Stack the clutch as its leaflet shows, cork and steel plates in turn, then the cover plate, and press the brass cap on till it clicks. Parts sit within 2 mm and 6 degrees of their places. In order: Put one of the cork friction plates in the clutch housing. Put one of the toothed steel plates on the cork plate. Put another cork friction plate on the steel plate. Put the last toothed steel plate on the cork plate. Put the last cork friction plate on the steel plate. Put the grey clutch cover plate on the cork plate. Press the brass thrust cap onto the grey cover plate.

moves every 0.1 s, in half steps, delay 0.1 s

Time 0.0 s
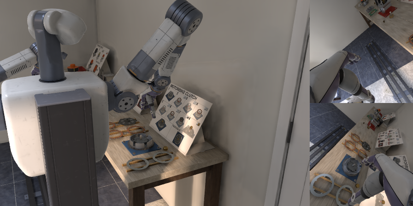C520 R490631575500600500457500590096t515488623i521606624m504606625r487607622l472604602e520520505 L365611599500600500543500410096t515512623i521394624m504394625r487393622l472396602e318588521

hold
R500496500 L500496500
R500484500e500484500 L500484500e500484500
R500468500e502468501 L500468500e500466500
R500454500e498454499 L500454500e500456500
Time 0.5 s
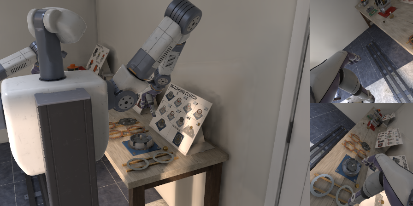C520 R490629575500600500457500590096t515488623i521606624m504606625r487607622l472604602e520518505 L365608599500600500543500410096t515512623i521394624m504394625r487393622l472396602e318587522

R500444500e493450494 L501446498e502452501
R500448500e498454493 L500448500e502452501
R500456500e501458498 L500456500e500456500
R500460500e502460501 L500458500e500458500
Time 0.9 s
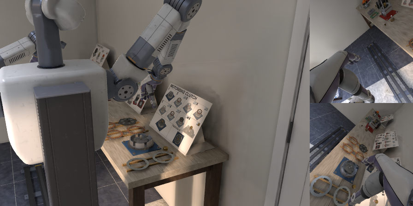C520 R490618575500600500456500590096t515488623i521606624m504606625r487607622l472604602e519508504 L365597599500600500543500410096t515512623i521394624m504394625r487393622l472396602e318577522

R500458500e500458500 L500458500e500458500
R500458500e499458502 L500458500e500458500
R500458500e499456502 L500458500e500456500
R500464500e502460507 L500464500e498460499
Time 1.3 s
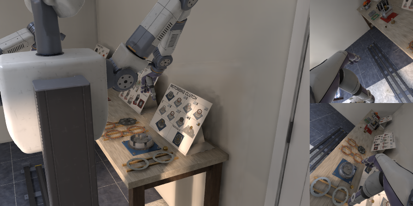C520 R490609575500600500457500590096t515488623i521606624m504606625r487607622l472604602e519499504 L365588599500600500543500410096t515512623i521394624m504394625r487393622l472396602e318568522

R500478500e512474508 L500478500e498472499
hold
hold
hold
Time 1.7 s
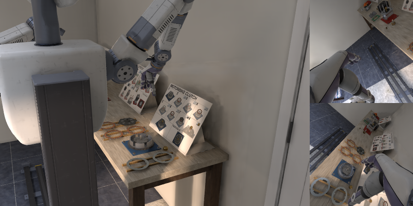C520 R490605575500600500457500590096t515488623i521606624m504606625r487607622l472604602e521493506 L365584598500600500543500410096t515512623i521394624m504394625r487393622l472396602e318562521

hold
hold
B500500499
B502500495
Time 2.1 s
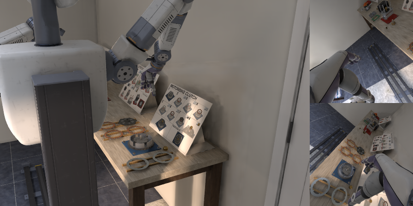C520 R490605575500600500457500590096t515488623i521606624m504606625r487607622l472604602e520493506 L365584599500600500543500410096t515512623i521394624m504394625r487393622l472396602e318562521

B506500489
B509500481
B512500474
B516501467
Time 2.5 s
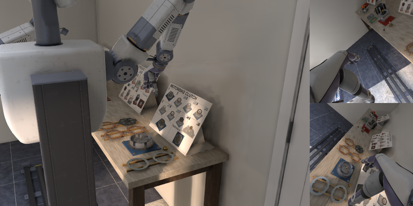C520 R493605574500600500460500592096t515488623i521606624m504606625r487607622l472604602e521493504 L370584603500600500540500408096t515512623i521394624m504394625r487393622l472396602e319562527

B520502461
B523502455
B527503448
B530505443
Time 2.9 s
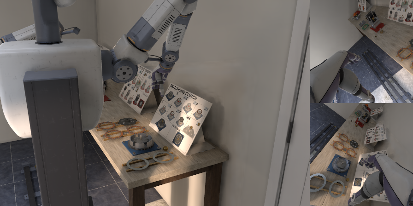C520 R502605572500600500472500596096t515488623i521606624m504606625r487607622l472604602e522493500 L383584616500600500528500404096t515512623i521394624m504394625r487393622l472396602e323562545

B533506439
B536508434
R500500500 B540512428
B541515425
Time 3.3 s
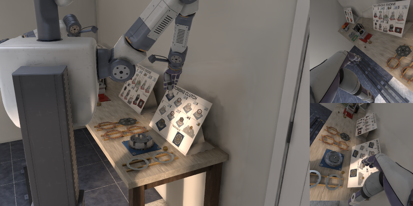C520 R514605568500600500490500600096t515488623i521606624m504606625r487607622l472604602e519493494 L405584634500600500510500400096t515512623i521394624m504394625r487393622l472396602e332562574

B544518422
B545521420
B545525416
B544528414
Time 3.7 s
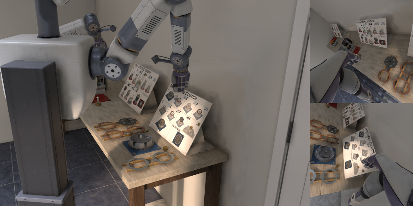C520 R522605561500600500514500599096t515488623i521606624m504606625r487607622l472604602e511493487 L431584650500600500486500401096t515512623i521394624m504394625r487393622l472396602e347562608

B544531414
B542535415
B539537415
B536539414
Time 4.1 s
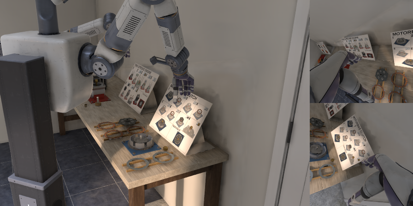C520 R523605550500600500538500592096t515488623i521606624m504606625r487607622l472604602e494493481 L457584659500600500462500408096t515512623i521394624m504394625r487393622l472396602e366562639

B533540415
B529540419
B525540421
B521539423
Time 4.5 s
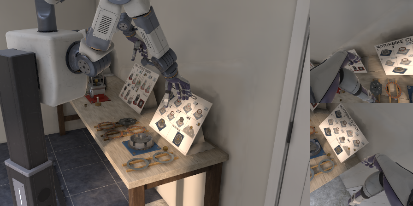C520 R516605537500600500560500580096t515488623i521606624m504606625r487607622l472604602e471493477 L479584659500600500440500420096t515512623i521394624m504394625r487393622l472396602e386562662

B518538426
B514536431
B511533435
B509529441
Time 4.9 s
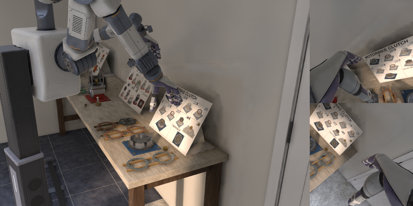C520 R503605524500600500576500565096t515488623i521606624m504606625r487607622l472604602e447493476 L494584651500600500424500435096t515512623i521394624m504394625r487393622l472396602e405562675

B507527446
B504524451
B503520457
L498498499 B502516464
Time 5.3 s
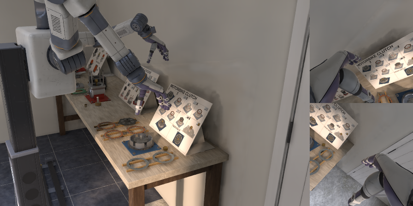C520 R492605515500600500585500553096t515488623i521606624m504606625r487607622l472604602e428493476 L502584641500600500415500447096t515512623i521394624m504394625r487393622l472396602e419562680

B501514471
B501510477
B500507484
B500504491
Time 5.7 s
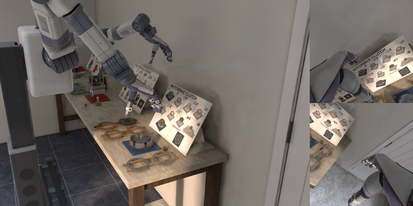C520 R485605510500600500589500546096t515488623i521606624m504606625r487607622l472604602e417493477 L505584635500600500411500454096t515512623i521394624m504394625r487393622l472396602e427562680

hold
hold
hold
hold
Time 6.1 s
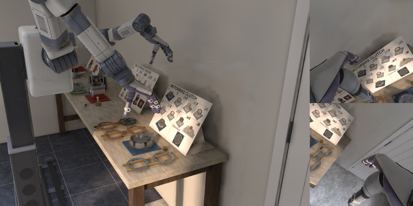C520 R484605509500600500589500545096t515488623i521606624m504606625r487607622l472604602e415493477 L506584634500600500411500455096t515512623i521394624m504394625r487393622l472396602e428562680

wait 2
Li498500500m500512501r500507501l500501500
Li496500500m500543488r500533498l502518507
Li495500500m501558464r502561474l505549500
Lm502541455r502553453l507561474
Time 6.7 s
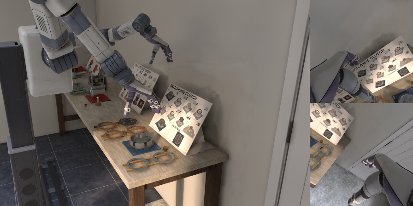C520 R484605509500600500589500545096t515488623i521606624m504606625r487607622l472604602e415493477 L506584634500600500411500455093t515512623i519395624m504414624r487407623l472401605e428562680

Li498500500m502517468r504527453l505541452
Lm501504487l503513463
Lm500502493r500501492l500500483
Lm500500495r500500498
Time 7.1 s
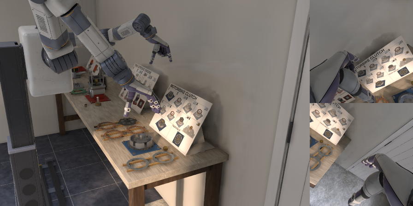C520 R484605509500600500589500545096t515488623i521606624m504606625r487607622l472604602e415493477 L506584634500600500411500455072t515512623i515395624m506456579r490460571l479462565e428562680

Rm500499500 Lr500500498l500499497
Ri498500500m500488501r500494501l500499500 Lr500500498l501499499
Ri496500500m500457488r500467498l502482507 Lr500500498l501499499
Ri495500500m502443464r502439474l505451500
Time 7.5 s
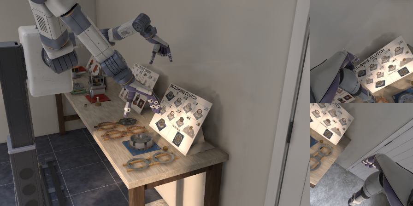C520 R484605509500600500589500545096t515488623i521606624m504602626r487605622l472604603e415493477 L506584634500600500411500455072t515512623i515394624m506456574r490460568l479461560e428562680

Rm502459455r502447453l507439474 Lr500499499
Ri498500500m502483468r504473453l505459452
Rr502494475l503487463
Rm500498493r500499492l500500483
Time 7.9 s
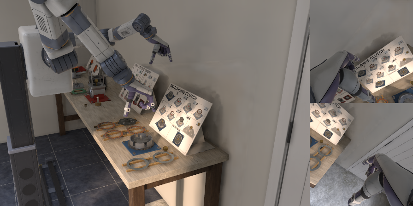C520 R484605509500600500589500545072t515488623i516604624m506545581r490540578l479538578e415493477 L506584634500600500411500455072t515512623i515394624m506456574r490460567l479460560e428562680

Rm500500495r500501495l500501495
R503508503t500510501i500490501 L493508504t500490502i500510502
R508526509t500512502i500489502 L478526510t500488502i500511502
R514550517502500501500t500513500i500487499r500500499 L461548520498500499500t500487500i500513499
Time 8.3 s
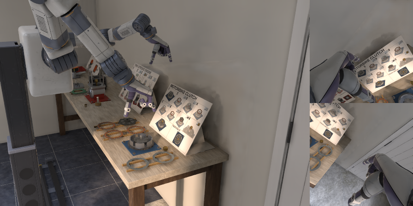C520 R484605509500600500589500545067t515491624i515602625m506544574r490540567l478539560e416494477 L505584635500600500411500455068t515510624i515398625m506456574r490460567l479460560e428562681

R520570525501502502500t500510496i500487491 L446568526t500491497i500511493
R522582530501502502500t500511489i500487485 L436580531498498499500t500491491i500512486
R519586533502502501500t501512483i501490485 L434582533496498499500t501488483i501511484
R513588539502502501500t501510487i501491492 L431582534i501510490e433546549
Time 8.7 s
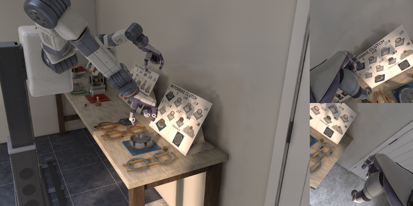C520 R488619514499600501590501544040t515508620i515582616m506544574r490540566l478539560e425512461 L495598640501600499411500455042t515493621i515417618m506456574r490460567l479460560e419572690

R508588544501502502500t501512492i501490497 L430582533498500499500t500489491i501510496e427542547
R503584547501502502500t501510497 L432582532498500499500t500489497i500506499e425540542
R495582551504502501500t501510499i501494499 L434584533496500499500t501490499i501505500
R488578553504502501500t500501500i500499499 L433582534t500499500i500504500
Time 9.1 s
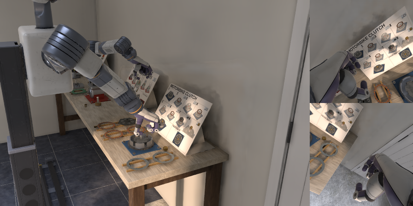C520 R489638523497600503590502543019t517523606i517570608m506544574r490540566l478539560e437538453 L480615647502600497411501454021t516479607i517429608m506456574r490460567l479460560e403582700

R477574556t499501499i501494498m500500498r500500498l501500498 L430582533t500501500
R468568557501502502500t500499500i500498500m500500501r500499500l501500500 L430580531498500499500t500501500i500502500
R461564561503502503500t500503500m500500501r500500501 L428580531t500497500
R455558562t501505499i501496499m501500500r499500500l500500499 L426578530496498499500t500498499i500503499r500500499e410512521
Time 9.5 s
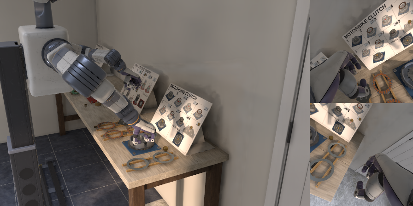C520 R485654535496600506591502542013t517526606i518565607m506544573r490540565l479539559e448558455 L465633653503600495411501454017t517476607i517433608m506456574r490460567l479460560e385589706

R450554562501500502500t500502500i500500501m500500501r500501500l499500500 L424576530t500497500i500501500e411504517
R450556562503502503500t500503499i500496499m500500499r500500499l500500499 L421574529t500497499i500503499l500500499
R453560559t500499501i499502501m500500501r500500501l500500501 L419572526498500499500t501499500i500499500l500501500
R457566552502502501500 L415568525496500499500
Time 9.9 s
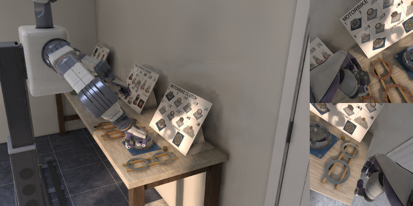C520 R475666548494599508591503541009t517530606i518564607m506544574r490540566l478539559e455577461 L449649660504600494411500454012t517473606i517435607m506456574r490460566l479460559e366591710

R465576542501502502500 L412562522496500499500
R474578530503502503500 L409560519496498499500
R487568517 L407558518
R494550507502500501500 L409564517498500499500
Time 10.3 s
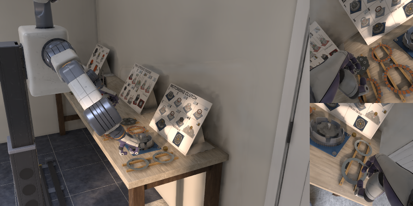C520 R468681558492599510592503540011t517529606i517566608m507544575r490540566l478539560e455594469 L431663664505600491412500453013t518473606i517434607m506456574r490460566l479461560e347589710

R498528501 L421574512497500497500
R501514498 L440582511e477506493
L462580508498500499500
L484564504498500499500
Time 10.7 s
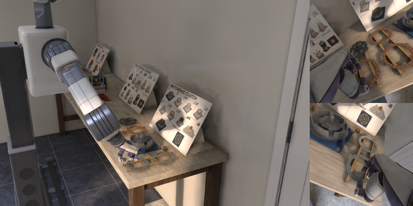C520 R467689558492599510592503540011t517529606i517566608m507544575r490540566l478539560e454599471 L414678667506599490412500453013t518473606i517434607m506456574r490460566l479461560e337587709

L494542500
L498520499
hold
hold
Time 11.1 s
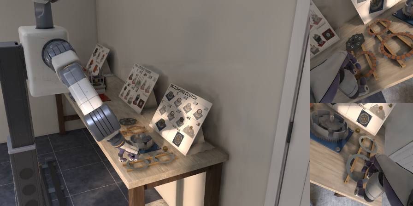C520 R467689558492599510592503540011t517529606i517566608m507544575r490540566l478539560e454599471 L412688667506599489412500453013t518473606i517434607m506456574r490460566l479461560e337591707

hold
L502514501
L502528501
L501534498
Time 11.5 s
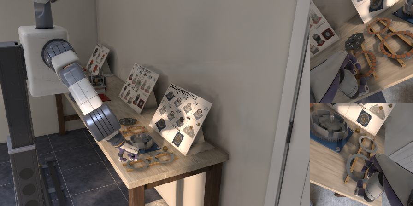C520 R467689558492599510592503540011t517529606i517566608m507544575r490540566l478539560e454599471 L412690668506599489412500453013t518473606i517434607m506456574r490460566l479461560e338592707

L500534500
L502524499
L502514501
L500506500
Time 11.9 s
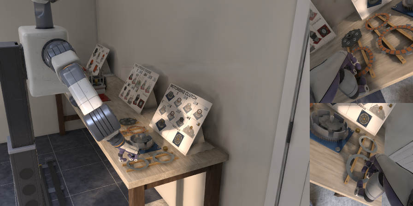C520 R467689558492599510592503540011t517529606i517566608m507544575r490540566l478539560e454599471 L412696667506599489412500453013t518473606i517434607m506456574r490460566l479461560e339596706

hold
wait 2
Lt500495500i501505500
hold
Li500505500
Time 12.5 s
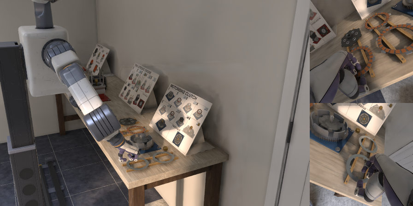C520 R467689558492599510592503540011t517529606i517566608m507544575r490540566l478539560e454599471 L412697667506599489412500453011t518472606i518435608m506456574r490460566l479461560e339597705

Lt500498500i500505500
Li500505500
Lt500502499i500501499
L500502500498498501500t500499498i501502498m500500498r500500498l500499498
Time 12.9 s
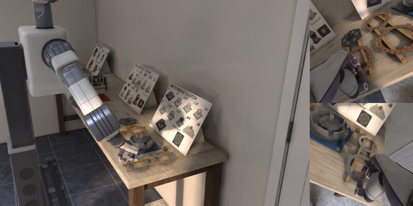C520 R467689558492599510592503540011t517529606i517566608m507544575r490540566l478539560e454599471 L412696667506599489412500453005t518469607i518440608m506456574r490460566l479461560e339597705

Lm500500497r500500497l501500497
L502486499500500500500t500496499i500503499m500500497r500500497l501500497
L506464495m500500497r500500497l501500497
L520448483501504498500i500504498m500500497r500500497
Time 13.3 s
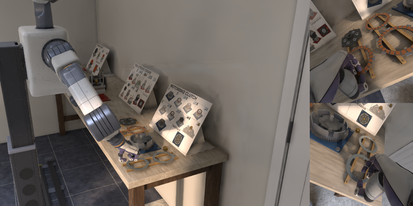C520 R467689558492599510592503540011t517529606i517566608m507544575r490540566l478539560e454599471 L412695667506599488412500452005t518468606i518440608m506456571r490460563l479461556e339596706

L541446460501512498500i501505498m500500497r500500497l500500498e524494509
L561454443501520498500m500500497l500499498
L572468432501522498500
L576480427501522498500m500500497r500499499l500499499
